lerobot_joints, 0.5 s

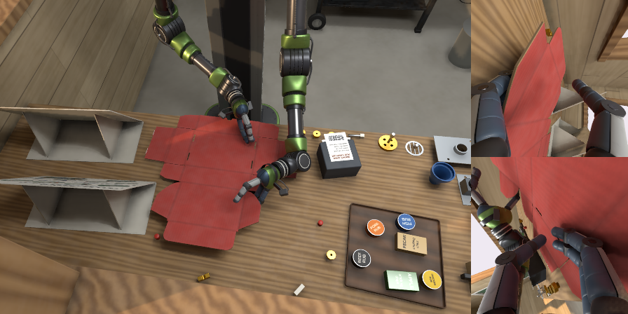R joints -52 -13 91 -130 -37 -50, 463 93 33, 81 36 -47, -43 -19 -88, 8, tips 0 -14 145, 12 11 147, -12 12 146. L joints 4 26 41 127 -70 43, 741 88 77, 69 -66 -29, 9 -32 94, 74, tips 0 45 145, 12 -44 146, -12 -47 146. Torso joints 677. Base. Camera 1144 141 1057, -50 -8 -86, -8 100 -4
{"right_j1.pos": -52.0, "right_j2.pos": -12.9, "right_j3.pos": 90.6, "right_j4.pos": -129.7, "right_j5.pos": -36.8, "right_j6.pos": -50.2, "right_grip.pos": 6, "right_thumb_x.pos": 0.0, "right_thumb_y.pos": -13.5, "right_thumb_z.pos": 145.5, "right_index_x.pos": 11.5, "right_index_y.pos": 11.4, "right_index_z.pos": 146.7, "right_middle_x.pos": -11.5, "right_middle_y.pos": 11.7, "right_middle_z.pos": 146.5, "left_j1.pos": 4.3, "left_j2.pos": 26.2, "left_j3.pos": 41.4, "left_j4.pos": 126.5, "left_j5.pos": -69.9, "left_j6.pos": 43.2, "left_grip.pos": 58, "left_thumb_x.pos": 0.0, "left_thumb_y.pos": 45.3, "left_thumb_z.pos": 145.3, "left_index_x.pos": 11.5, "left_index_y.pos": -44.2, "left_index_z.pos": 146.5, "left_middle_x.pos": -11.5, "left_middle_y.pos": -46.8, "left_middle_z.pos": 146.3, "t1.pos": 677.2, "forward.pos": 0.0, "left.pos": 0.0, "turn_left.pos": 0.0}

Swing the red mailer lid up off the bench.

{"right_j1.pos": -51.7, "right_j2.pos": -12.5, "right_j3.pos": 88.6, "right_j4.pos": -132.0, "right_j5.pos": -37.6, "right_j6.pos": -47.5, "right_grip.pos": 19, "right_thumb_x.pos": 0.0, "right_thumb_y.pos": -13.8, "right_thumb_z.pos": 145.6, "right_index_x.pos": 11.5, "right_index_y.pos": 27.9, "right_index_z.pos": 149.6, "right_middle_x.pos": -11.5, "right_middle_y.pos": 27.4, "right_middle_z.pos": 149.4, "left_j1.pos": 4.3, "left_j2.pos": 29.7, "left_j3.pos": 37.3, "left_j4.pos": 135.9, "left_j5.pos": -59.3, "left_j6.pos": 61.0, "left_grip.pos": 56, "left_thumb_x.pos": 0.0, "left_thumb_y.pos": 45.1, "left_thumb_z.pos": 145.3, "left_index_x.pos": 11.5, "left_index_y.pos": -43.4, "left_index_z.pos": 146.4, "left_middle_x.pos": -11.5, "left_middle_y.pos": -40.4, "left_middle_z.pos": 147.3, "t1.pos": 676.5, "forward.pos": 0.2, "left.pos": 0.0, "turn_left.pos": 0.0}
